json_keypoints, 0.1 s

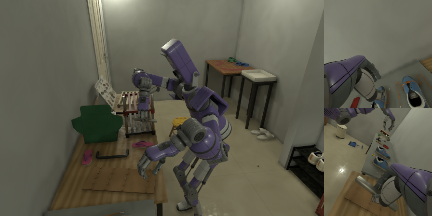R 389 38 354, 0 0 -100, 45 89 0, 14, tips 15 32 125, 21 61 125, 4 60 125, -12 59 122. L 516 545 425, 34 0 -94, -94 0 -34, 30, tips 15 -24 124, 21 -69 125, 4 -70 125, -13 -70 121. Base. Camera 658 1100 955, -30 -85 -43, -94 34 -1
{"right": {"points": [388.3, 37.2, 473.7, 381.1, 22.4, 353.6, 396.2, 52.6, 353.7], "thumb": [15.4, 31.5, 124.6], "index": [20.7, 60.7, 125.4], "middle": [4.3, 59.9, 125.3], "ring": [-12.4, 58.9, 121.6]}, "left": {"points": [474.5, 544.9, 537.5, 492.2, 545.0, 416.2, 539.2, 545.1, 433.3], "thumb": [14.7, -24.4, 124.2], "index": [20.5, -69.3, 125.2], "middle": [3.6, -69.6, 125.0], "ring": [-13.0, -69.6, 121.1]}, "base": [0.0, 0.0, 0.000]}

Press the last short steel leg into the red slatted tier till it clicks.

{"right": {"points": [392.3, 38.9, 472.4, 387.5, 29.8, 352.5, 396.7, 48.1, 352.4], "thumb": [14.8, 58.5, 113.6], "index": [20.2, 45.7, 120.3], "middle": [4.7, 50.9, 121.3], "ring": [-11.7, 55.5, 120.2]}, "left": {"points": [478.7, 546.3, 535.3, 495.9, 546.1, 413.9, 542.9, 546.2, 430.9], "thumb": [14.7, -24.1, 124.2], "index": [20.6, -69.2, 125.2], "middle": [3.0, -69.6, 125.1], "ring": [-12.9, -70.0, 121.1]}, "base": [2.5, -1.7, -0.001]}
